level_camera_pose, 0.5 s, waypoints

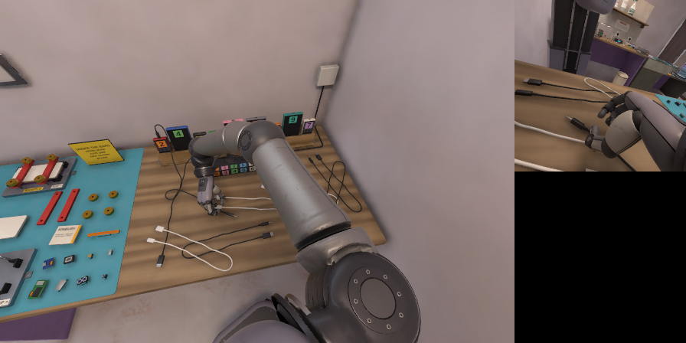R -116 603 318, 43 88 -19, -31 -5 -95, 7, tips 15 25 91, 15 53 92, 5 37 62, -8 34 55. Base. Head -35 52. Camera 1484, 0 79 61, 100 0 0
R471651330543588481469495405007t500500500i500500500m500500500r500500500 B500500500 E500500

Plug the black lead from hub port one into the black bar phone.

R477658328543588481469495405007t500499500i500501499m500499500r500500499 E501500
